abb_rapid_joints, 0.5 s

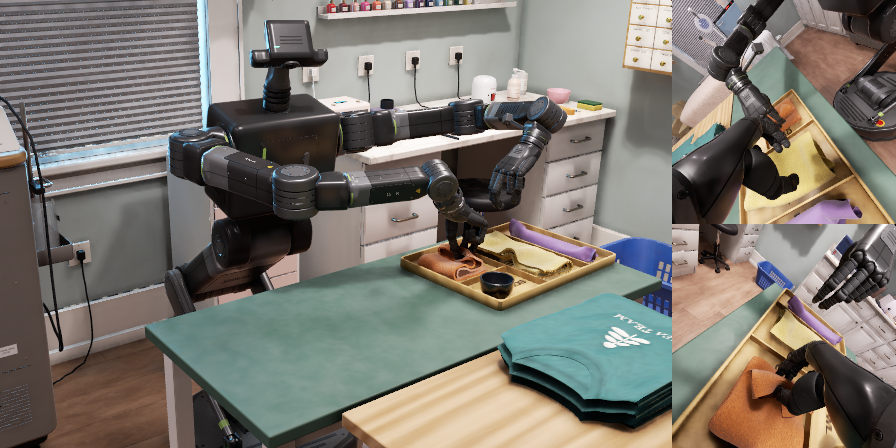R joints 96 -14 -87 60 101 -58 -27, 451 262 40, 0 0 -100, -11 99 0, 9, tips 14 36 123, 24 59 125, 5 61 125, -10 42 59, -22 41 53. L joints 114 83 -92 89 127 -92 -73, 412 430 127, 0 0 -100, -11 99 0, 40, tips 15 -19 124, 24 -74 125, 6 -75 125, -10 -40 66, -21 -39 59. Torso joints 176. Base. Camera 1764 -915 738, -79 51 -34, 54 84 1
T_ROB_R: MoveAbsJ [96.4,-13.5,-86.6,60.3,101.0,-58.2,-27.1], vmax, fine, tool0;
T_ROB_R: g_MoveTo 9.0;
T_ROB_R: Set_thumb [13.5,36.2,123.3];
T_ROB_R: Set_index [23.6,59.4,124.8];
T_ROB_R: Set_middle [5.3,60.9,125.0];
T_ROB_R: Set_ring [-10.3,41.7,59.0];
T_ROB_R: Set_little [-22.1,40.5,53.2];
T_ROB_L: MoveAbsJ [114.2,83.0,-92.1,89.2,127.5,-92.1,-72.7], vmax, fine, tool0;
T_ROB_L: g_MoveTo 40.3;
T_ROB_L: Set_thumb [15.2,-19.2,124.5];
T_ROB_L: Set_index [23.8,-74.3,125.2];
T_ROB_L: Set_middle [6.3,-74.7,125.2];
T_ROB_L: Set_ring [-9.6,-39.8,66.1];
T_ROB_L: Set_little [-21.0,-38.9,59.5];
Set_torso [175.7];
Set_base [0.0,0.0,0.0];

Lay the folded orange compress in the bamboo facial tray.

T_ROB_R: MoveAbsJ [96.3,-14.3,-86.5,59.5,100.9,-58.2,-27.2], vmax, fine, tool0;
T_ROB_R: g_MoveTo 56.1;
T_ROB_R: Set_thumb [15.7,9.1,123.7];
T_ROB_R: Set_index [23.5,79.1,125.0];
T_ROB_R: Set_middle [6.8,79.0,124.9];
T_ROB_R: Set_ring [-10.1,40.0,66.3];
T_ROB_R: Set_little [-21.2,38.8,59.3];
T_ROB_L: MoveAbsJ [114.3,83.0,-92.1,89.3,127.5,-92.1,-72.6], vmax, fine, tool0;
T_ROB_L: g_MoveTo 40.6;
T_ROB_L: Set_thumb [15.1,-19.7,124.4];
T_ROB_L: Set_index [24.2,-74.1,125.6];
T_ROB_L: Set_ring [-9.7,-39.8,66.2];
T_ROB_L: Set_little [-20.8,-38.8,59.5];
